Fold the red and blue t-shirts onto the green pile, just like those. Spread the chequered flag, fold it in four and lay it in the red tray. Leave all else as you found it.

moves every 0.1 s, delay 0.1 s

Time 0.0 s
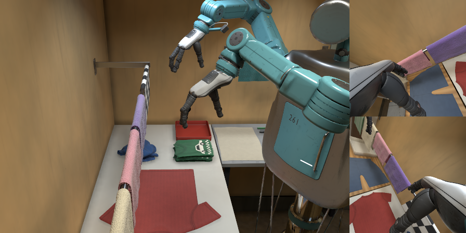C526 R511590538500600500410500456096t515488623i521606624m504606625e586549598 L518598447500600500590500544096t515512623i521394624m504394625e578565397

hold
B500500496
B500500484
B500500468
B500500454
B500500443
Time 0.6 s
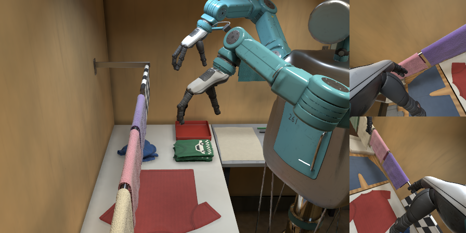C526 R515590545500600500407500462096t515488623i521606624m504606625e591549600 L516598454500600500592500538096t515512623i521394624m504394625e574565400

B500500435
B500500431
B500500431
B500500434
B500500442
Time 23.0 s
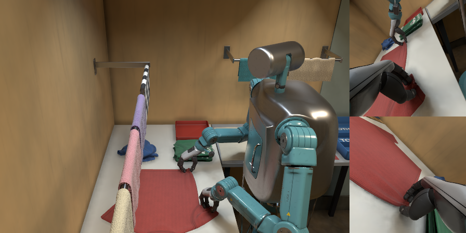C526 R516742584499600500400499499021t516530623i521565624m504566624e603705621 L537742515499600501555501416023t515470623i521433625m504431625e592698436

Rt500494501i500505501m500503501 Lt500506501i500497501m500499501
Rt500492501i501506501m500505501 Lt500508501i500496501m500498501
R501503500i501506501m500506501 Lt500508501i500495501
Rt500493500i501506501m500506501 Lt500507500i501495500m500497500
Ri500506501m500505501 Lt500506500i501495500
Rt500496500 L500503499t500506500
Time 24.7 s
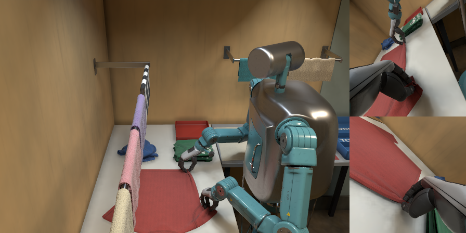C526 R516742584499600500400499499005t516540621i520558623m504561623e603705621 L537742515499600500555501416004t516460622i520442623m504439624e592698436

R501504500t500496501i500502501m500501501 Lt499504501i501498501m500499501
Rt500494501i501504501m500503501 L501504499t499507501i501495501m500498501
Rt499492502i501506502m500503502 L501503499t499509502i500494501m500497501
Rt499496502i501504502m500501502 Lt500505502i500496502m500499502
R501504500t500502500i500502501m500502501 Lt500500501i500499501m500499501
R501504501t501508498i500498499m500499500 Lt501494499i500503500m500501500
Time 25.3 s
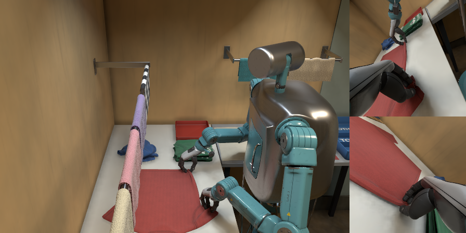C526 R516742584499600500400499499013t515532624i521559624m504561624e603705621 L537742515499600500555501416013t515466623i521439624m504438625e592698436

Rt501510498i500497499 Lt501491497i500505498m500503499
R500503500t501508498m500498500
R501503500t501512496i499493498m500497499 L500503499t501489496i500507497m500504498
Rt502518492i499488496m500494498 Lt502485494i499510496m500505498
R501504500t503525488i499483493m500492497 L500503499t503477489i499516494m500508497
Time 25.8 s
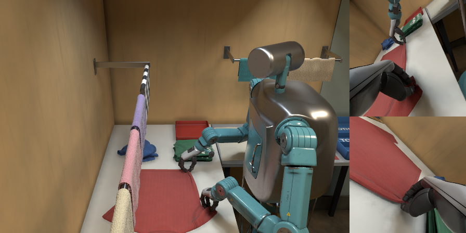C526 R516742584499600500400499499003t516540622i521557624m504560624e603705621 L537742515499600500555501416003t516460622i521443623m504441624e592698436

Rt503525488 Lt503476488i499516493
Rt503524488m500494498 Lt503475488i499517493
Rt503525487i499482492m501493497 L500504499i499518492m500507497
Rt503527486i499481492 Lt503474487m500508497
Rm500492497 Li499519492
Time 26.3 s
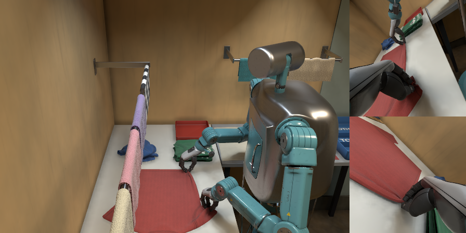C526 R516742584499600500400499499000t515541622i519557624m505556623e603705621 L537742514499600501555501416000t516458622i522443624m504443623e592698436

Ri501480491 L501503500t503474487m501508497
Rt505528486 Lt503473486m501508497
Ri500479491
R501503500i495483493m501492497 L501504499m500507497
Lt503473487
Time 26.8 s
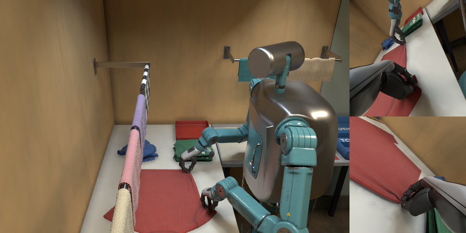C526 R516742584499600500400499499000t515542622i523553624m504555623e603705621 L537742514499600500555501416000t516457622i527446624m504445623e592698436

Rt504528486i496483492
Rt503529485m501492496 Li493517493m501508497
Lt504474486
Ri497482491m500491496 Lt504473486
Lm501509496
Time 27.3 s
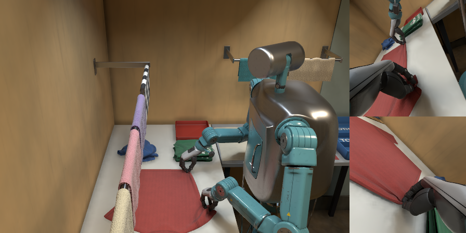C526 R516742584499600500400499499000t514543622i521553624m505555624e603705621 L537742514499600501555501416000t515456622i528448624m504445624e592698436

Ri498482491 L501503499
R501502501 L502502499t504472485i491516492
R503500501 L504500499
R505498502 L506498499m500510496
R507497502 L508496499i493518491
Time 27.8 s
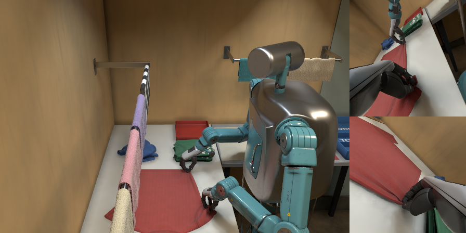C526 R517742584500600500400500499000t513543622i520553624m503554624e603705621 L538742514500600500555500416000t514456622i526447624m505445624e592697435

R510497501 L510497500
R512498501i499481491 L512498500500501499500i494519491
R513499501 L513499499500502499500
R514500501 L514500499i496520490
R515500501t506529485 L515500499499502500500t507472485
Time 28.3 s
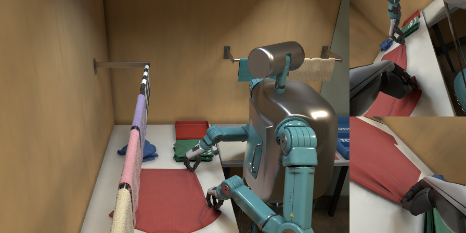C526 R523741585500600500400500499000t513543622i521551624m503554624e610704622 L545741514500600500553500415000t512456622i524447625m504445625e596696433

R516500501 L516500500
R517500501 L517500500
R517500501m502490496 L517500499500501499500
R515500501 L516500499500502499500
R512500500 L513500500
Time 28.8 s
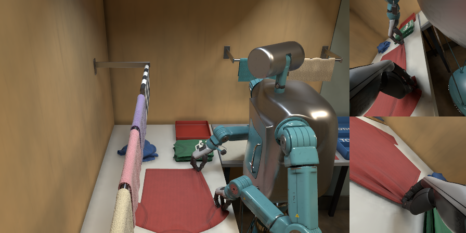C526 R531740585500600500400500499000t514544623i521552624m504555624e616702624 L552741514501600499551499414000t512456622i523446625m504445625e600695432

R510501500 L509500500
R507500500 L506500500
hold
hold
hold
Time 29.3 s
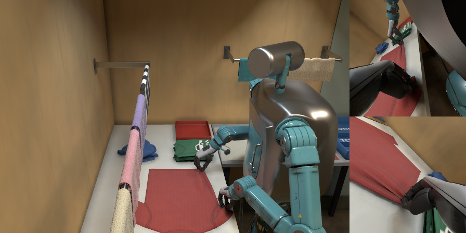C526 R535740585500600500400500499000t514544623i522552624m505555624e621701625 L556741514501600499551499414000t512456622i523446625m504445625e603695431

R500499500500500499500 L499498499
R500497500 L498494499500501499500
R499495500500500498500 L496490500500501498500
R499493500 L495487500500501497500
R499491500500500497500 L492484500500501496500
R498490500500501496500 L490482500500502496500
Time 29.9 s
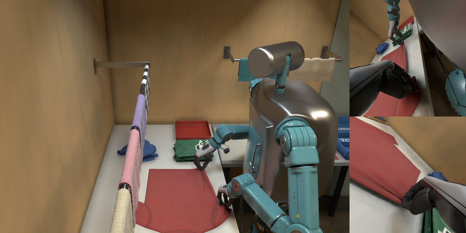C526 R535738585502600500400502499000t514544623i522552624m505555624e619701624 L555737514503600499550498413000t512456622i523446625m504445625e600695430

R497490500501501496500 L488481500501502495500
R497491500500500496500 L487482500501502495500
R497491500500500496500 L485485500500502494500
R496492500500500495500 L483487500500502494500
R495494500500500495500 L481487500501502493500
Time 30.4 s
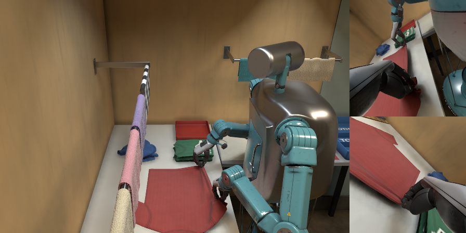C526 R534733585509600500400509500000t514544623i522552624m505555624e613703623 L549728513512599500546494412000t512456622i523446625m504445625e589694432

R494495500500500495500 L480488499501502493500
R493495500500500495500 L478489500501502493500
R492495500500500495500 L476489500501502493500
R492496500500500495500 L476491499501503493500
R492496500501500495500 L476493499501503494500
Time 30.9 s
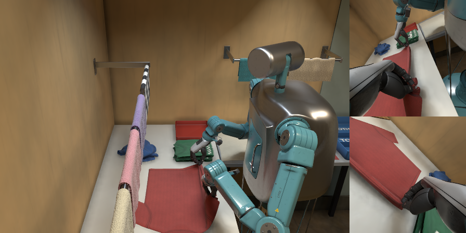C526 R531730585518598500402518500000t514544623i522552624m505555624e604705621 L538721513525597500542490410000t512456622i523446625m504445625e575693435

R492497500501500495500 L476495500500503494500
R492499500500500495500 L477497500500502494500
R493501500500500495500 L478501500501502493500
R493502500500500495500 L478504500502502493500
R493503500500500494500 L477507500502502494500
